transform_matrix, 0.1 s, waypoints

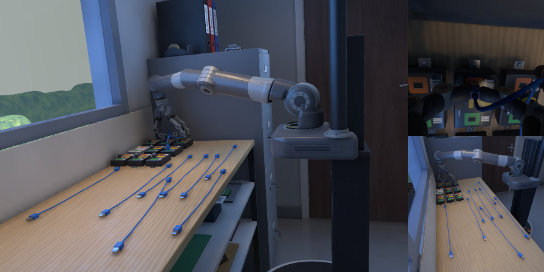R 751 -265 45, -10 -6 -99, -99 -3 11, 9, tips 0 -19 158, 30 95 176, 0 13 159, -30 94 176. Base. Camera -11 1330 378, 33 -92 -19, -94 -32 -9
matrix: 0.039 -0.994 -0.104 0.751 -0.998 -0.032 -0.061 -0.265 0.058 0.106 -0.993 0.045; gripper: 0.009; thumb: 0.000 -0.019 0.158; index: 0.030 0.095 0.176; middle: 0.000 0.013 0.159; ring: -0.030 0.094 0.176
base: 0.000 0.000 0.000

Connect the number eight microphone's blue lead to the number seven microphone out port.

matrix: 0.039 -0.992 -0.122 0.751 -0.998 -0.032 -0.060 -0.265 0.056 0.124 -0.991 0.037; gripper: 0.000; thumb: 0.000 0.005 0.142; middle: 0.000 -0.023 0.131; ring: -0.030 0.095 0.176
